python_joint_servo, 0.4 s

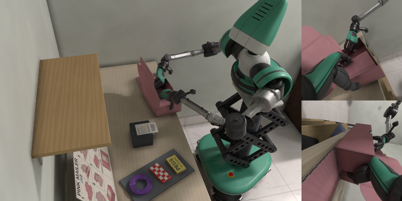R joints 18 50 -12 98 103 -48 -128, 570 -242 39, 83 20 -52, -21 98 4, 0, tips 16 39 124, 22 53 126, 4 52 125, -12 52 121, -28 50 109. L joints 86 36 -86 96 99 -40 -27, 512 -48 83, 4 -23 -97, -23 94 -23, 73, tips 15 -3 125, 21 -90 126, 4 -91 126, -12 -91 122, -27 -89 109. Torso joints 198. Base. Camera 885 1206 1285, -16 -72 -67, -98 21 0
right.servo_j([0.320, 0.867, -0.206, 1.715, 1.806, -0.842, -2.239])
right.gripper.move(0.000)
right.move_thumb(0.016, 0.039, 0.124)
right.move_index(0.022, 0.053, 0.126)
right.move_middle(0.004, 0.052, 0.125)
right.move_ring(-0.012, 0.052, 0.121)
right.move_little(-0.028, 0.050, 0.109)
left.servo_j([1.500, 0.620, -1.498, 1.669, 1.730, -0.696, -0.463])
left.gripper.move(0.073)
left.move_thumb(0.015, -0.003, 0.125)
left.move_index(0.021, -0.090, 0.126)
left.move_middle(0.004, -0.091, 0.126)
left.move_ring(-0.012, -0.091, 0.122)
left.move_little(-0.027, -0.089, 0.109)
torso.move(0.198)
base.move(0.000, 0.000, 0.000)

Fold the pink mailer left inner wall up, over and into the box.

right.servo_j([0.315, 0.835, -0.200, 1.679, 1.832, -0.855, -2.313])
right.move_thumb(0.017, 0.055, 0.118)
right.move_index(0.020, 0.042, 0.122)
right.move_middle(0.005, 0.049, 0.123)
right.move_ring(-0.012, 0.052, 0.120)
left.servo_j([1.563, 0.474, -1.555, 1.514, 1.696, -0.847, -0.449])
left.gripper.move(0.030)
left.move_thumb(0.017, -0.039, 0.120)
left.move_index(0.020, -0.072, 0.125)
left.move_middle(0.004, -0.079, 0.124)
left.move_ring(-0.012, -0.083, 0.122)
left.move_little(-0.028, -0.085, 0.109)
